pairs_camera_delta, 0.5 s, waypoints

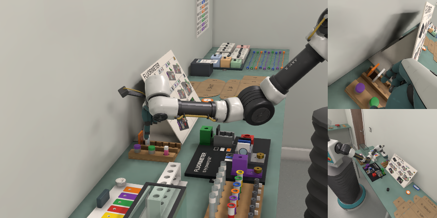R -58 73 1505, -11 91 40, -3 -41 91, 33, tips 15 14 124, 15 79 125, 6 43 74, -10 41 66, -22 39 60. Base. Camera 670, -3 -94 -34

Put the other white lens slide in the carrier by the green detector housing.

position x=-1 y=-29 z=+81 rotation rx=+2.0 ry=+13.4 rz=+13.0 grip=+1 thumb thumb_x=+0 thumb_y=+0 thumb_z=+0 index index_x=+0 index_y=+0 index_z=+0 middle middle_x=+0 middle_y=+0 middle_z=+0 ring ring_x=+0 ring_y=+0 ring_z=+0 little little_x=+0 little_y=+0 little_z=+0 | base forward=+0 left=+0 turn_left=+0.0
